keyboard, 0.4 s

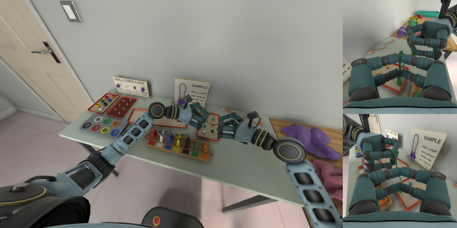R 197 364 318, -66 24 71, 73 0 68, 0, tips 19 -3 109, 19 6 111, -19 5 110, -19 -6 110. L 155 365 346, 97 24 7, 7 0 -100, 0, tips 19 5 109, 19 -8 109, -19 -8 110, -19 8 110. Base. Camera 513, 0 71 70, 100 0 0

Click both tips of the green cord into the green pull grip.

R> r1 s1 L> r1 s1 B -48 0 0.0
